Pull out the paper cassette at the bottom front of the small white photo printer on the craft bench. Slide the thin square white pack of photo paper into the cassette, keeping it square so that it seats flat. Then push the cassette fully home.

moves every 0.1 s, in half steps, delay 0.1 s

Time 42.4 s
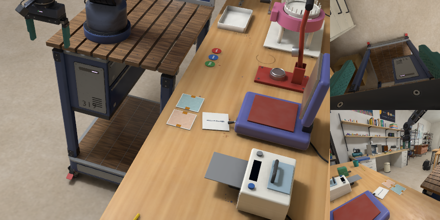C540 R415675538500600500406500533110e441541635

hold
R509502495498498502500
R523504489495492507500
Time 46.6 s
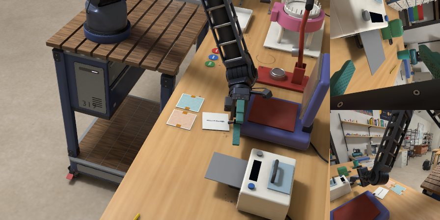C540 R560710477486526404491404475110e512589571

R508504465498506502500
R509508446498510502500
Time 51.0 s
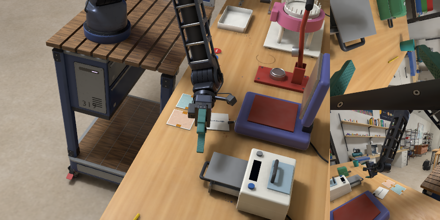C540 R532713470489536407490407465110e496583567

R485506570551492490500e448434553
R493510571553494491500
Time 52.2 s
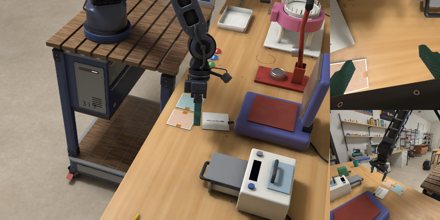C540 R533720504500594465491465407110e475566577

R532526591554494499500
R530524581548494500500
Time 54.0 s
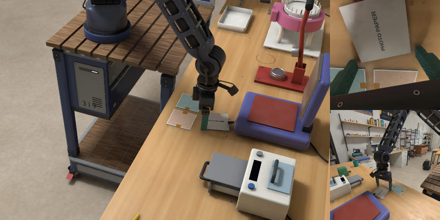C540 R541736522500600500493500400098e466582556

hold
hold
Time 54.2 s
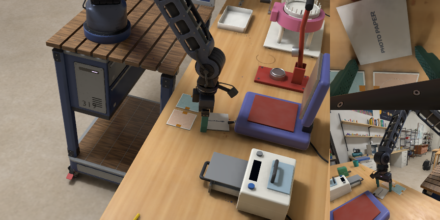C540 R541737522500600500493500400098e467583555

hold
R500500500500500500483
hold
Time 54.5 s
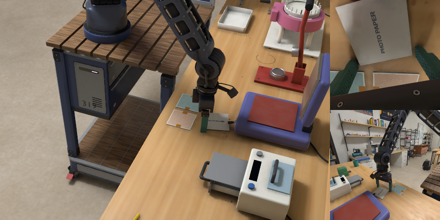C540 R541738522500600500493500400098e467583555

hold
hold
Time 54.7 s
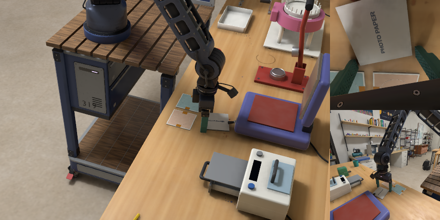C540 R541738522500600500493500400089e467583555

hold
hold
R500500500500500500493
hold
R500500500500500500504
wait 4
R497498490
R491496477
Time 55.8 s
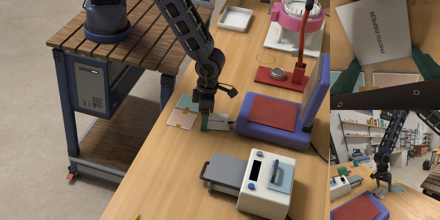C540 R541738522500600500493500400087e467583555

R485496460
R481496448
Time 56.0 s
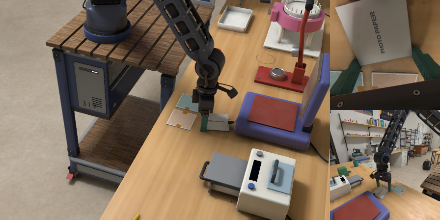C540 R540738521500600500493500400087e467583555

R478496438
R475496433
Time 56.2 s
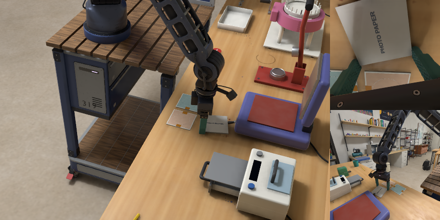C540 R539738519500600500493500400087e465584554

R469488427500502500500
R462478422500504500500
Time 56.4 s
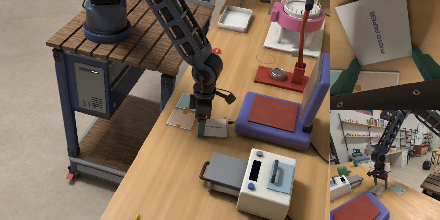C540 R538737514500600500493500400087e463585552

R453468417498510500500
R447462414498514500500e451504492
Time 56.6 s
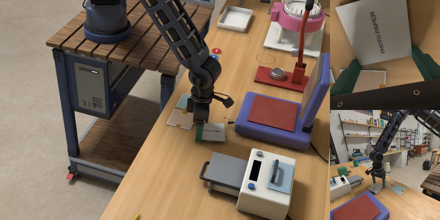C540 R535736506500600500492500400087e460586551

R440460411498520500500e451502494
R436462409500524500500
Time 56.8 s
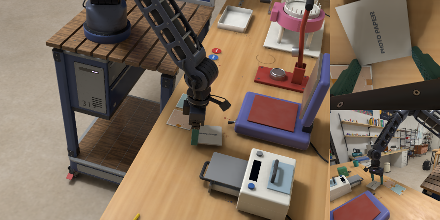C540 R531733500500600500489500401087e457586550

R440470405500526500500
R443480400500524500500
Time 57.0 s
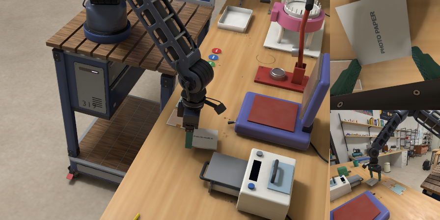C540 R526730493500600500483500401087e453587549

R451488399500520500500
R453492401500518500500
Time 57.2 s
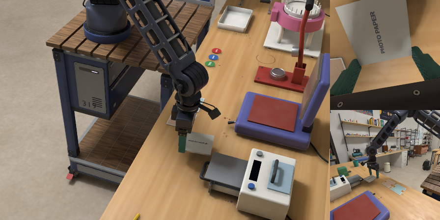C540 R522728485500600500477500403087e450588548

R463494412500514500500
R471496431500512500500
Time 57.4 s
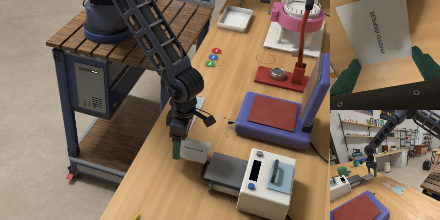C540 R518728477500600500472500404087e449591546

R482498456
hold
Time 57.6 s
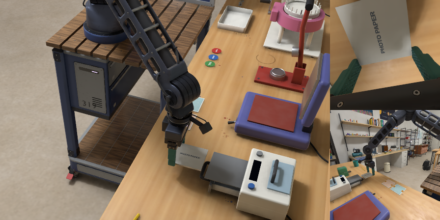C540 R516727471500600500468500405087e448593544

hold
hold
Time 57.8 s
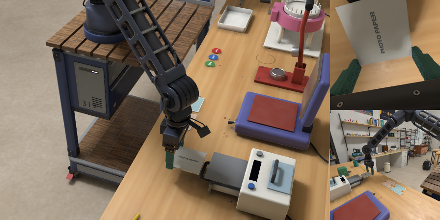C540 R515727468500600500467500406087e447594543

hold
R511500495
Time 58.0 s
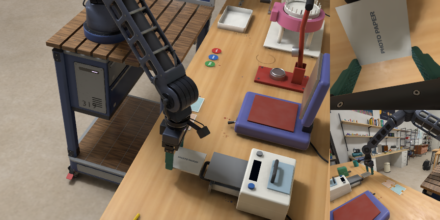C540 R515727468500600500467500406087e447594543

R523500491
R537500487
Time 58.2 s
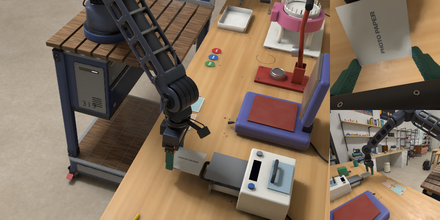C540 R515727468500600500467500406087e447594543

R544498484500500502500
R546496484501500506500
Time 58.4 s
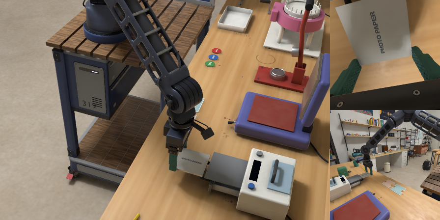C540 R518727467500600500467500406087e449595543

R546494482503500508500
R546492482503500510500
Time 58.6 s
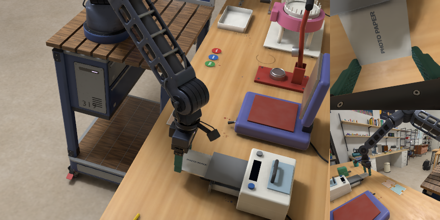C540 R522727465499600501467500406087e452597542

R544494482503500512500
R543494487504500516500
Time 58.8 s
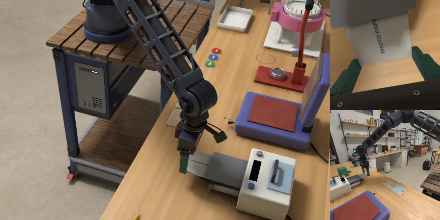C540 R524726464497600501466500406087e456598541

R537494487506500517500
R535494488506500517500
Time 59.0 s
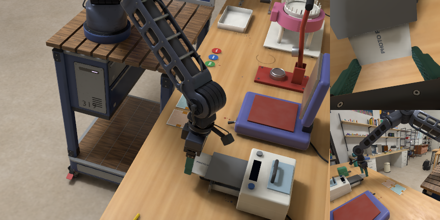C540 R529726463492600503467500406087e460601540

R529498488506500515500
R527498491506500513500
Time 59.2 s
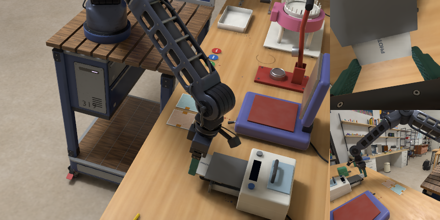C540 R531726462487599505466500406087e465603539

R525498493504500514500
R521500493503500512500
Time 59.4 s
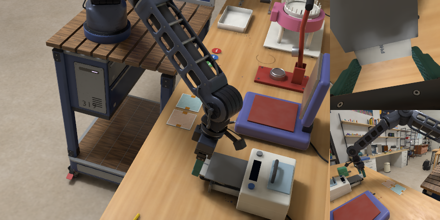C540 R533725461484598506466500406087e468605538

R519502494503500510523
R511502495
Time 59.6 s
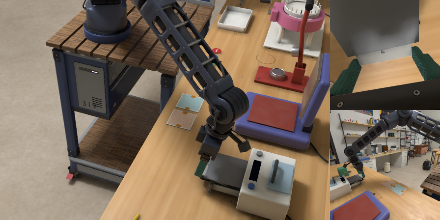C540 R535726461480598507467500406087e472607538

hold
hold
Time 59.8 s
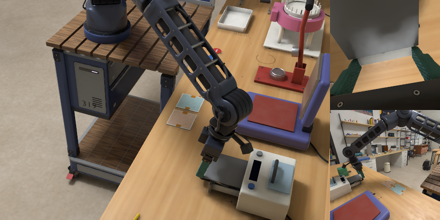C540 R536726460479597508466500406087e474609537

hold
hold
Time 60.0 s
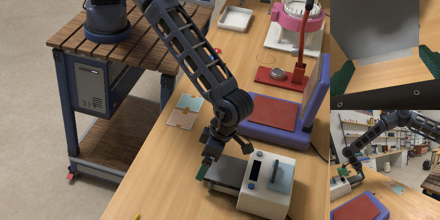C540 R536726460479597508466500406110e474609537

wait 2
R494492503491490495500
R487486506482482488500
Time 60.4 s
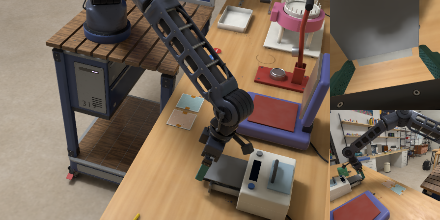C540 R536726460479597508467500406110e474609537

R483478508474474483500e448430535
R487476508469472480500e444424539
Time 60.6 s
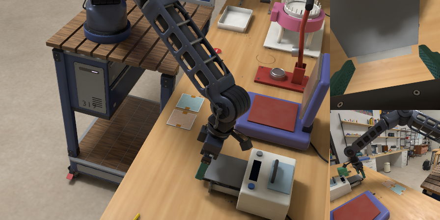C540 R535725461481598502471496404110e472606538

R491476505465470480500e447426543
R494478503465468478500e455430544
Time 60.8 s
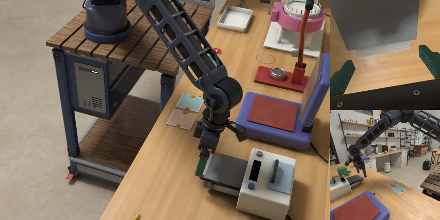C540 R534723461487599492479490403110e468600541

R498478500465468478500e459436541
R500478496465468478500
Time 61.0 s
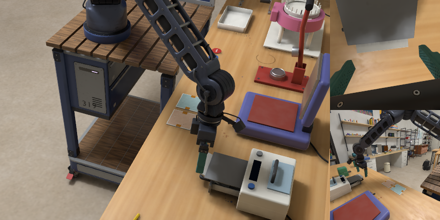C540 R533722461492598484484483403110e464595544

R497478494465468478500
R497478492465468478500
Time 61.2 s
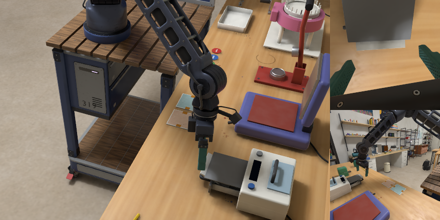C540 R533720461501596473493473404110e461590548

R497478492465466478500
R497480490465466478500
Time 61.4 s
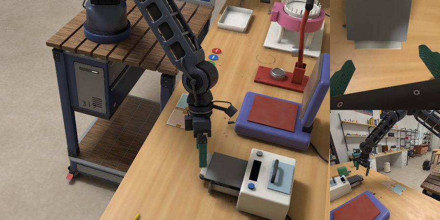C540 R533718460510593464499464407110e459586550

R497480490465466478500
R497482492467468480500
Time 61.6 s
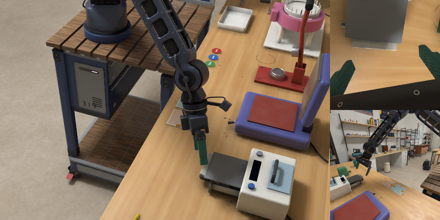C540 R533717459519588457506455411110e458583553

R498484496469470482500
R498486498474474483500e612464560
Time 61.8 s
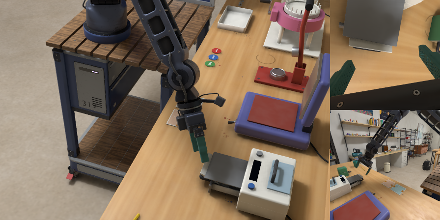C540 R533715458527583451510447416110e459580556

R500484500476476485500
R498480496474474483500e584486540
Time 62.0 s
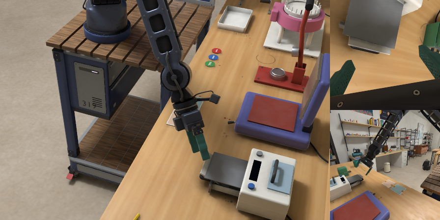C540 R533715459535578448514441420110e468577561

R498480496469472482500e562496525
R496480499467470480500
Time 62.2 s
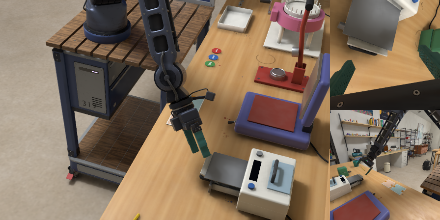C540 R533713459542573446516435426110e475576565

R498484500465468480500
R498486502465468480500
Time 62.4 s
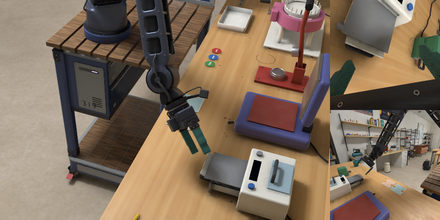C540 R532712458550565444518428433110e479576566

R500488504465468478500
R499490504465468478500
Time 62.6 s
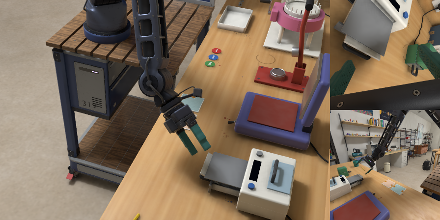C540 R532711459557559443520423439110e480577566

R499492506465468478500
R499494508465468478500
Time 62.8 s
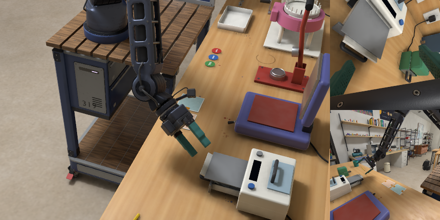C540 R532710459567548443520415451110e479578563

R499496508465468478500
R499496508465466478500
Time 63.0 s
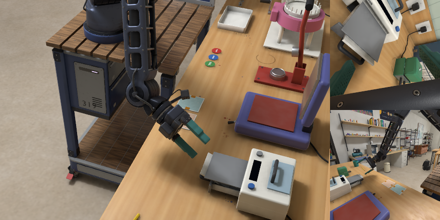C540 R532710459574539445518410461110e478581560

R501498508465466478500
R499500508465466478500
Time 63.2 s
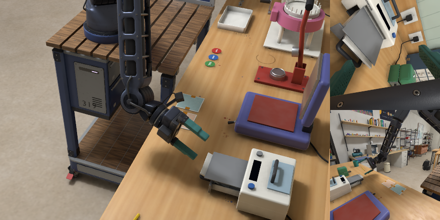C540 R532709460581530449516406471110e476584556

R501502508465468476500
R499502508467468478500
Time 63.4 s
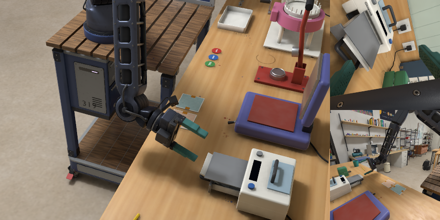C540 R532709461587520454513403481110e474588552

R499504508469472480500
R499502506478478485500
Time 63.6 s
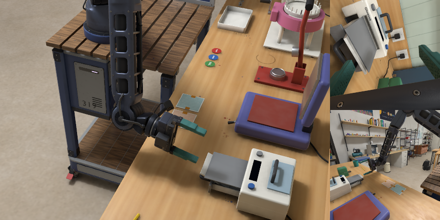C540 R532710461591511460508401491110e472593547

hold
hold
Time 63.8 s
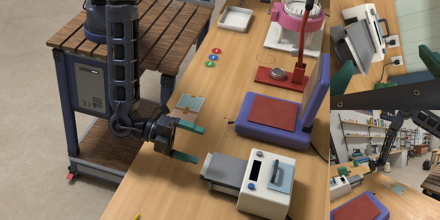C540 R532710462593506464505400496110e471597544

hold
hold
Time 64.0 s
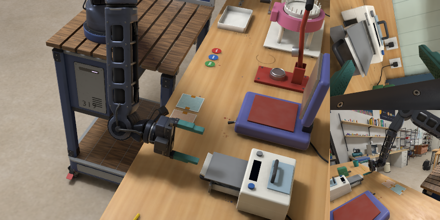C540 R532710462594503467503400499110e470599543

R508502497
R513502494500500498500
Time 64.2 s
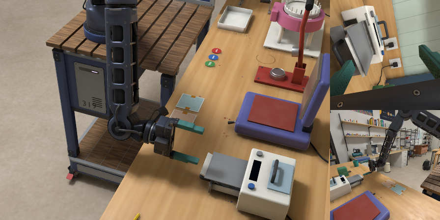C540 R532710462594503467503400499110e470599543

R521504491500500496500
R521504491
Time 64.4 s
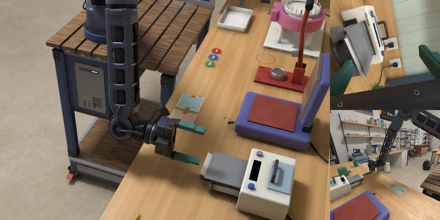C540 R534710461594503467503400499110e471599543

R521506491498500496500e515516492
R519506494498500496500
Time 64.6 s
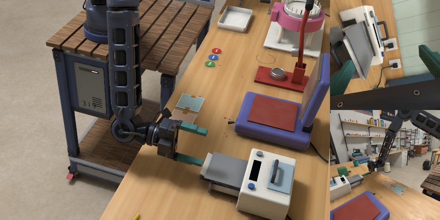C540 R535711461594502467502400499110e471600542

R517506494
R523506493
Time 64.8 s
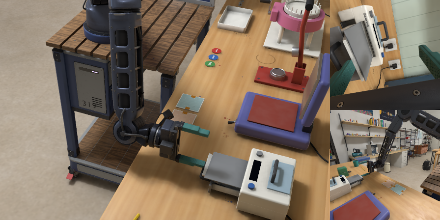C540 R537711460594501467501400500110e472602541

R558504479
R591502466
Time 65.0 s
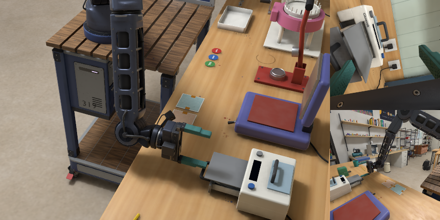C540 R538711460594500467500400500110e473603541

R585500469
R550500482
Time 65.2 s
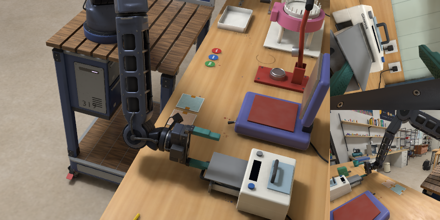C540 R546712457594500467500400500110e476604540

R500500500
R464500515
